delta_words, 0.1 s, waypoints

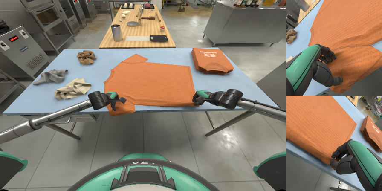R 323 499 319, 0 100 0, -2 0 100, 0, tips 16 47 121, 20 60 126, 4 57 125, -12 53 122, -27 55 109. L -176 521 328, 1 100 0, 1 0 -100, 54, tips 15 -11 125, 21 -81 126, 4 -80 125, -12 -80 122, -27 -83 109. Base. Head 0 48. Camera 1337, 0 79 61, 100 0 0

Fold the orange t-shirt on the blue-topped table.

R down 1 away 1 cw 1t503522488i500480492m501492496r500501500l500500500 L left 1 down 2 near 1 tipaway 0 close 6t501493499i500503500m500501500r500506500l500506500 B500500500 E497498
